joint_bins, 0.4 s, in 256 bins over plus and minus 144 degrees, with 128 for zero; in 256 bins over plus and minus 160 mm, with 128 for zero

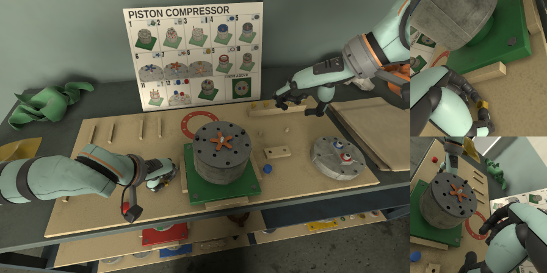R joints 97 87 -65 116 138 -69 -2, 474 -183 199, 0 0 -100, 34 94 0, 18, tips 14 18 90, 14 61 91, 5 37 63. L joints 62 62 -58 136 68 -78 67, 418 92 9, 0 0 -100, -71 70 0, 3, tips 15 -27 90, 15 -49 91, 5 -36 58. Torso joints 155. Base. Head -1 37. Camera 206 -2 460, 63 -1 -78, -2 -100 0

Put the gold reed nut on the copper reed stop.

128 128 128 128 128 128 128 58 128 128 128 128 128 128 128 128 128 128 128 128 128 128 128 128 0 128 128 128 128 128 128 128 128 127 128 128 128 128 128 128
